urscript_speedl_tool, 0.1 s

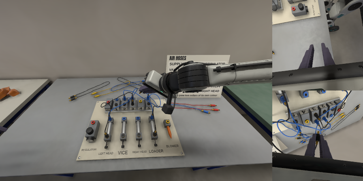R 37 318 336, -40 71 58, -84 -54 9, 13. L -466 313 114, 34 94 -1, 1 -2 -100, 27. Base. Head -1 44. Camera 511, 0 69 72, 100 0 0

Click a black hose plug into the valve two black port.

speedl(in_tool([0.078, 0.150, 0.111, 0.05, -0.05, -1.40]), a=5) # right
rq_move(254) # right
speedl(in_tool([0.000, 0.000, 0.000, 0.00, 0.00, 0.00]), a=5) # left
rq_move(202) # left
set_base([0.000, 0.000, 0.00])
set_head([0.00, 0.00])
